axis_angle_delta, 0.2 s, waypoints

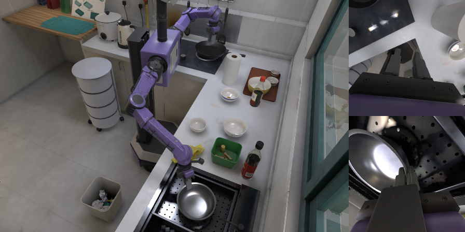R 400 -715 782, 24 -29 -93, -60 71 -38, 9. L 330 311 1081, 0 0 -100, 71 -70 1, 30. Base. Camera 468 -1329 1899, -17 69 -70, 97 26 2

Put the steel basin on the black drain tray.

right position: 0.0 0.1 -0.6; rotation: -0.92 -0.39 -0.02 0.3; gripper: 0.0
left position: 0.0 0.0 0.0
